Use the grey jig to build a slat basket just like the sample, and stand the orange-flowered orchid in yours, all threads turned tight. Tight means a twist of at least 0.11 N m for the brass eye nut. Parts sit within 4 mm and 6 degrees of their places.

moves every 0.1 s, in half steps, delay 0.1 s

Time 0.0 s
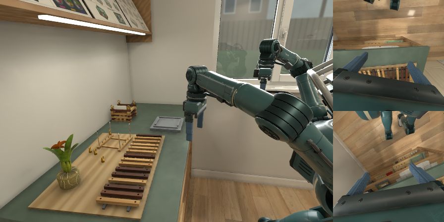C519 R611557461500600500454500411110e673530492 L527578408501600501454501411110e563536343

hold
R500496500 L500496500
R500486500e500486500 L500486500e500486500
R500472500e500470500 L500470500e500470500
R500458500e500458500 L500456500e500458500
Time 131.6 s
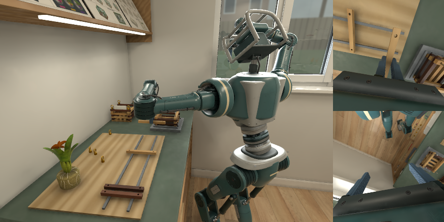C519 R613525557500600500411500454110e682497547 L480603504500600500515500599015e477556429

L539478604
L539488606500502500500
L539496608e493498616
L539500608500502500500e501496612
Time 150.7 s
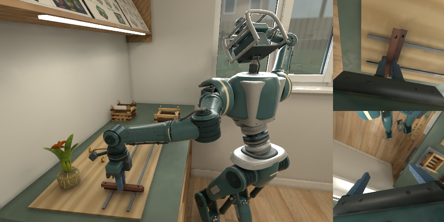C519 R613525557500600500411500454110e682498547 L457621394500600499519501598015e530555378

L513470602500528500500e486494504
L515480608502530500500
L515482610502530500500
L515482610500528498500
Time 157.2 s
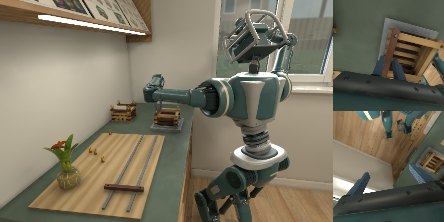C519 R613525557500600500411500454110e682498547 L485605560500600500598500482024e480557484

L481482400500472500500
L481494392500470500500
L481502388500468500500
L481504388500468500500
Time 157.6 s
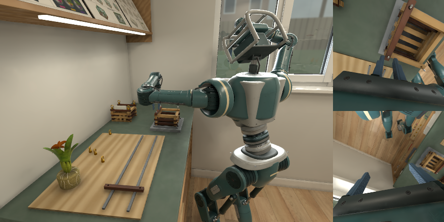C519 R613525557500600500411500454110e682498547 L481601539500600500600500502024e474557462

L479504388500468498500
L481504388498468498500
L481506388498468498500
L481506388498468500500
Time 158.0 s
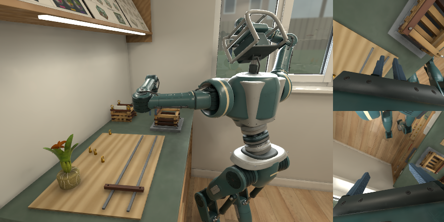C519 R613525557500600500411500454110e682498547 L477602516500600500597500525024e475557438

L481508390500468500500
L481508390500468500500
L481512390498470498500
L479512388498470498500
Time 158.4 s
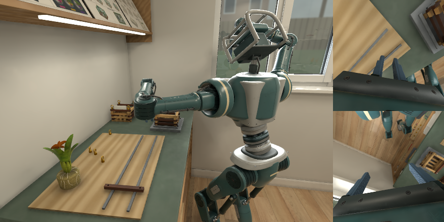C519 R613525557500600500411500454110e682498547 L473604492500600500588500547024e483555415

L479514390500468500500e563494404
L481516390500468500500
L481518392500470500500
L481520390498470500500
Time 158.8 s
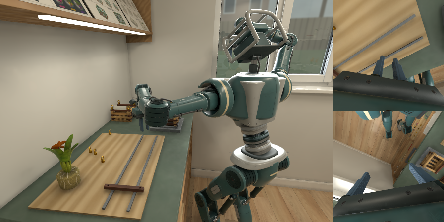C519 R613525557500600500411500454110e682498547 L469607469500600500576500565024e498554397

L481522392498470500500e572494442
L481524392500468500500e570500452
L481524392500468500500e570498456
L481524390500470500500e562498466
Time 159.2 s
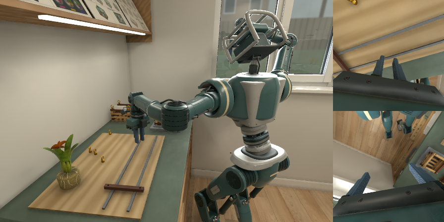C519 R613525557500600500411500454110e682498547 L465611446500600500559500581024e513553385

L481524392500470500500e560500470
L481526392500470500500e550502478
L481524392498470500500e544506482
L481522392498470500500
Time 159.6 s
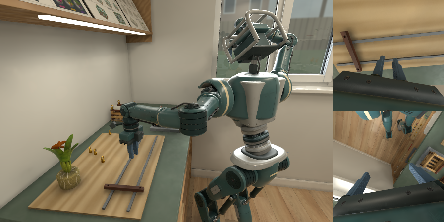C519 R613525557500600500411500454110e682497547 L462616423500600500540499592024e524553380

L481524394500468500500
L481522398500470500500
L485520418500476500500e512510496
L490514442498484500500e506508498
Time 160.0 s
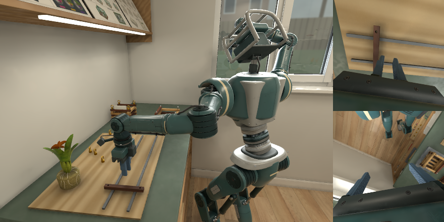C519 R613525557500600500411500454110e682498547 L458621401500600500519500598024e528554379

L496506470498492500500e504508498
Le500504500
hold
hold
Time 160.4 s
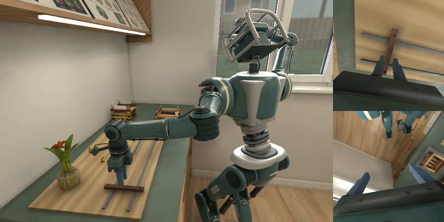C519 R613525557500600500411500454110e682497547 L457622396500600500513500599024e529555378

hold
hold
L500520502
L500538502
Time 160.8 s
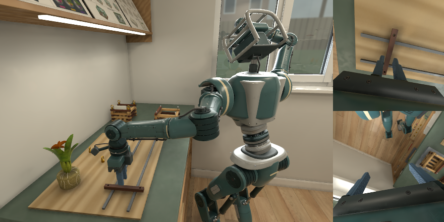C519 R613525557500600500411500454110e682497547 L457624396500600500513500599024e529556379

L500546502
L500540500
L500524500
L500508500
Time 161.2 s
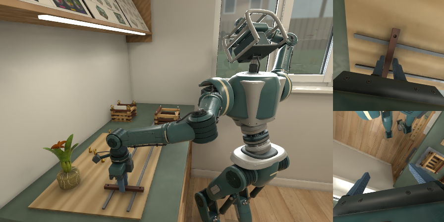C519 R613525557500600500411500454110e682497547 L457632396500600500513500599024e527558379

hold
L502500500500498500476
hold
L500500500
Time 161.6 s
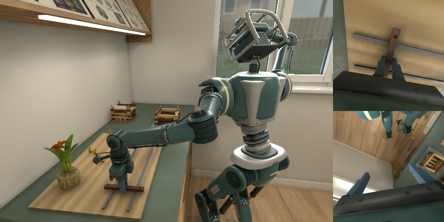C519 R613525557500600500411500454110e682497547 L457632396500600500513500599016e528558379

hold
L500496500
L500478500
L502458506500502500500
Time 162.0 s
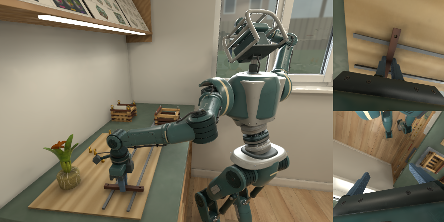C519 R613525557500600500411500454110e682497547 L457630396500600500513500599015e528557379

L510442530500510500500e510484498
L520438560500518500500
L529450586500526500500
L535468600500530500500
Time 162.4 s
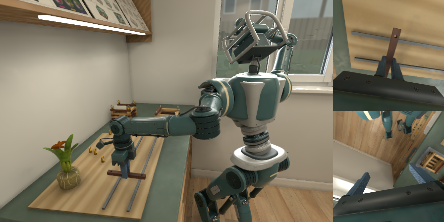C519 R613525557500600500411500454110e682498547 L461618407500600499524501597015e529553378

L537480606502530500500e486494504
L537480606502530500500e476500508
L535480606500532500500e464502512
L537480606500532500500e454502518
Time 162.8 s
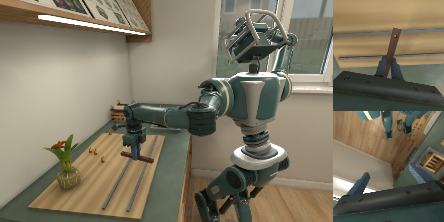C519 R613525557500600500411500454110e682498547 L468614429500600499545501589015e525552380

L535478608502532500500e446498524
L535480606502530498500e438504528
L537480606500530498500
L535478608500532500500
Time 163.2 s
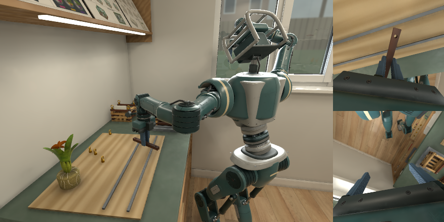C519 R613525557500600500411500454110e682497547 L476610452500600500564500577015e512552386

L537482606500532500500
L537480606502532500500
L535480606500530500500
L535480608500530500500
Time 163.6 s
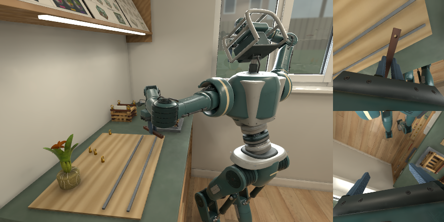C519 R613525557500600500411500454110e682497547 L484606474500600500580500560015e494553400

L535480608500532500500
L537480606502532500500
L537482606502532500500
L535484608500532500500
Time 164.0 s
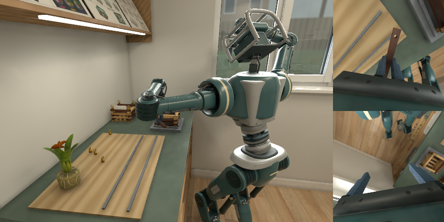C519 R613525557500600500411500454110e682497547 L491602497500600500592500540015e479555423

L535490610500532500500
L537494610502532500500
L537498608502532500500e487502624
L537500608500530500500
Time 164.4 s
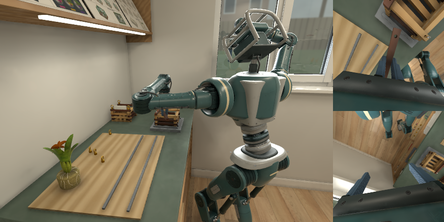C519 R613525557500600500411500454110e682497547 L499600520500600500599500517015e473557450

L537500610500530500500
L539500610502532500500
L537500608502532500500
L535502602502530500500
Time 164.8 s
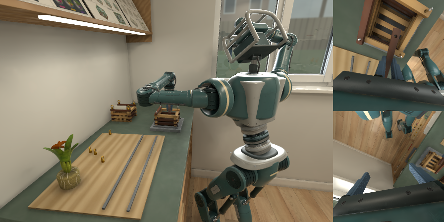C519 R613525557500600500411500454110e682497547 L507600543500600499600500495015e477558475

L527502584502526500500
L518500558502518500500
L508500530
L502500510500502500500
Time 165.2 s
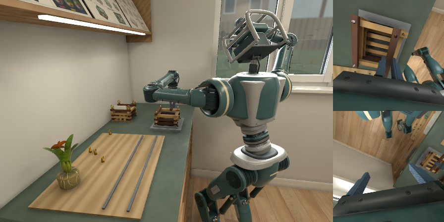C519 R613525557500600500411500454110e682497547 L511601556500600500598500481015e481558488

hold
hold
L518504496
L534508494
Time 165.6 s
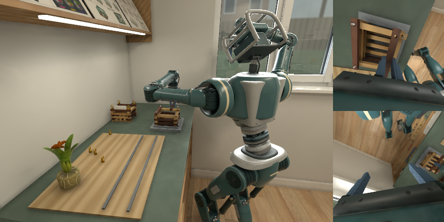C519 R613525557500600500411500454110e682498547 L512601556500600500598500481015e482558488

L534508494498500500500
L522506496496500498500
L512508498496500496500
L504512500496500496500
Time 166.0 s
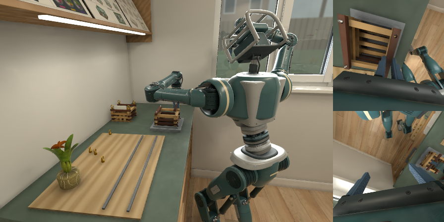C519 R613525557500600500411500454110e682498547 L517602555501600498598498481015e483559490

L500514500496500498500
L500514500496500498500
L500512502
L498510502
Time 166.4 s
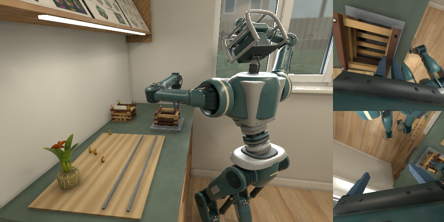C519 R613525557500600500411500454110e682498547 L517605555503600495598496481015e483560491

L498512502
L498512500
L500508500
hold
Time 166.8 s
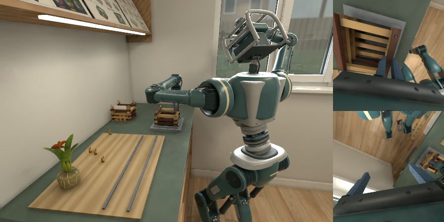C519 R613525557500600500411500454110e682498547 L517607555503600495598496481015e483561490

hold
hold
L500504500502500502500
L500508498506500504500
L500512498506500504500
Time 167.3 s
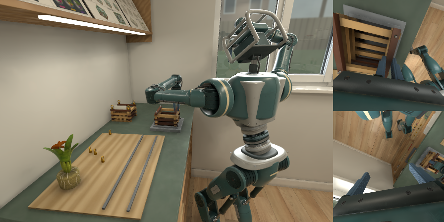C519 R613525557500600500411500454110e682498547 L517608555502600497598498481015e483561490

L502514498506502504510
L502510500504502502509
hold
hold
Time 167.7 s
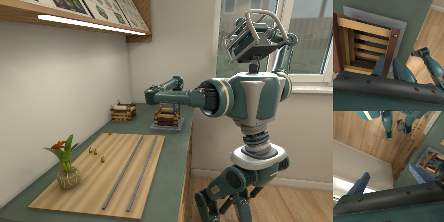C519 R613525557500600500411500454110e682498547 L518610555500600500598500480025e482562489

L500496500
L500484500
L500468500500500500504
L500460500
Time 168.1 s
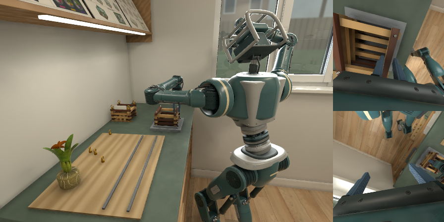C519 R613525557500600500411500454110e682498547 L517607555500600500598500480025e482561489

L500464500
L500478500
hold
hold
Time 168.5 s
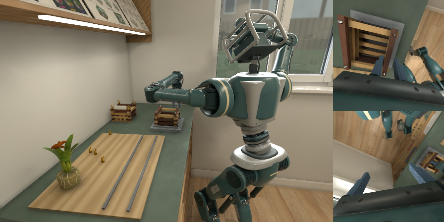C519 R613525557500600500411500454110e682498547 L517602555500600500598500480028e482559489

L500500500
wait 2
B499501496
B496503484
B492507467
B488510450
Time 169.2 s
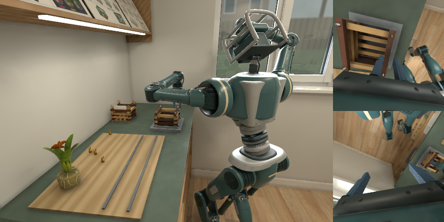C519 R617525555500600500409500458110e685498541 L521602557500600500597500476028e483559493

B486512439
B485514432
B485514431
B486513436
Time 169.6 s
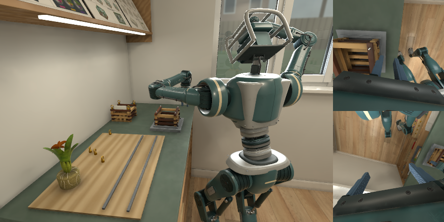C519 R631525544500600500403500476110e695498517 L537602564500600500591500458028e488559508

B488511445
B491508459
B495504476
hold
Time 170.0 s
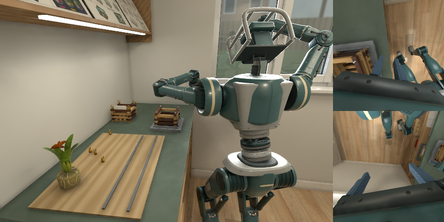C519 R639525535500600500401500488110e700498501 L548602566500600500585500447028e492559518

hold
hold
hold
hold
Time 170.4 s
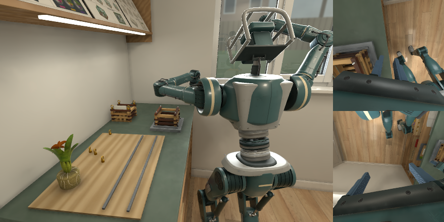C519 R639525535500600500401500488110e700498501 L548602567500600500585500447028e492559518

hold
L482500488500498500500
L460500474500494500500
L434500458500490500500
L418500447500488500500
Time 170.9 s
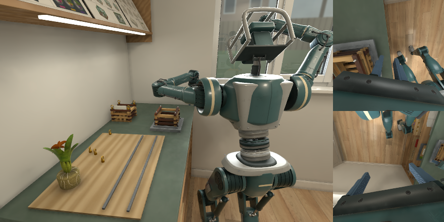C519 R639525535500600500401500488110e700498501 L543602563500600500586500449028e486559512

L408500439500488500500
L404498437500488500500
L404496439498488500500
L406492439498486500500
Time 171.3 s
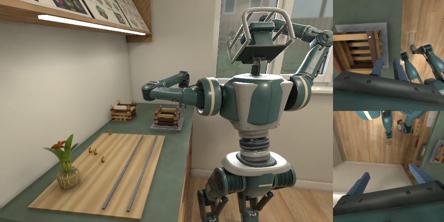C519 R639525535500600500401500488110e700498501 L523602550500600501590500457028e473559492

L406488439498486500500
L406484439500488500500
L406480439500488500500
L406480439498486500500
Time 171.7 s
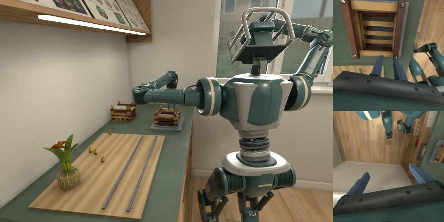C519 R639525535500600500401500488110e700498501 L504599538500600501594500466028e467557470

L408482439498486500500
L406484439498488500500
L406488439500488500500
L406494439500486500500
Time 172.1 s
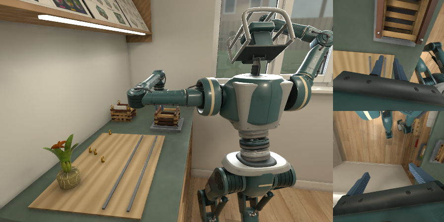C519 R639525535500600500401500488110e700498501 L484595525501600500597499475028e466555451

L406500439500486502500e510500428
L406506439498488502500e516498436
L406512439500488500500e516496442
L406516439500486500500e516496450
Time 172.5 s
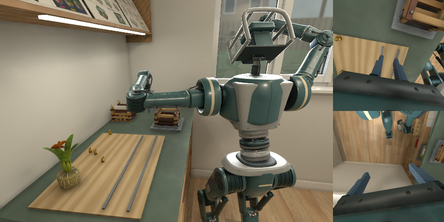C519 R639525535500600500401500488110e700498501 L464595512500600500599500484028e470554436

L406520441500486500500e514500460
L408524441498488500500
L408526441500488502500
L408528441500488502500
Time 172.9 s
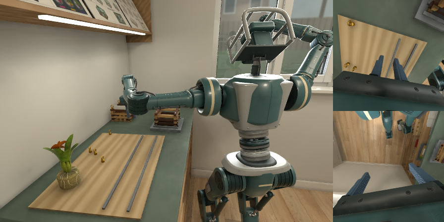C519 R639525535500600500401500488110e700497501 L444600499501600500600499494028e472553429

L408528441500488502500
L408528441500486500500e498504502
L408528441500486500500e498508506
L408528443500488500500e492508518
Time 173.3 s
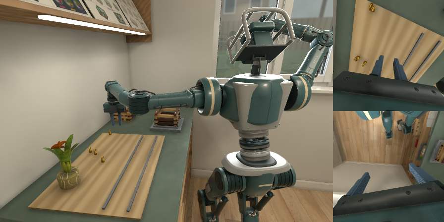C519 R639525535500600500401500488110e700497501 L424606486501600500600499503028e472554429

L408526443498488502500
L410526445500488502500
L416530447500488502500
L422534453500490500500
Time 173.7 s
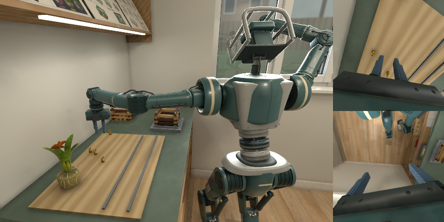C519 R639525535500600500401500488110e700497501 L405611473500600500599499512028e469554437

L444540468500492500500
L468544484
L488532494
L496514500
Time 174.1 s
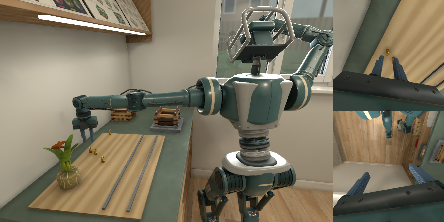C519 R639525535500600500401500488110e700497501 L395620467501600500599499517028e467556447

hold
hold
hold
L500500500
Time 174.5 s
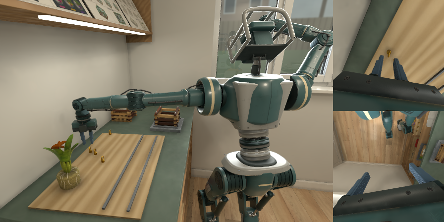C519 R639525535500600500401500488110e700497501 L395620467500600500599500517028e467556448

L500506500500500500494
L500526504
L502542506
L502548504
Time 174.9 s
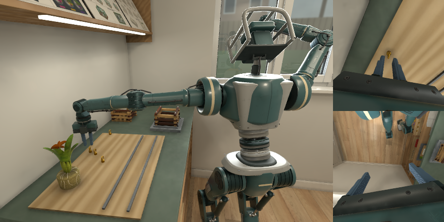C519 R639525535500600500401500488110e700497501 L395625467500600500599500517022e467557449

L500540500
L500522500
hold
hold
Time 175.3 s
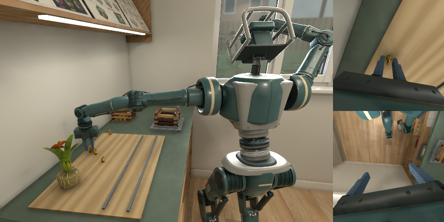C519 R639525535500600500401500488110e700497501 L395631467500600500599500517022e466558451

L500500500500500500478
hold
hold
hold
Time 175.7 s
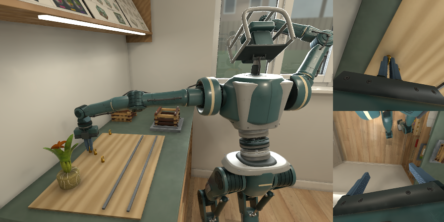C519 R639525535500600500401500488110e700497501 L395631467500600500599500517005e466558452

hold
hold
L500494502
L500474502
L506450504500498500500
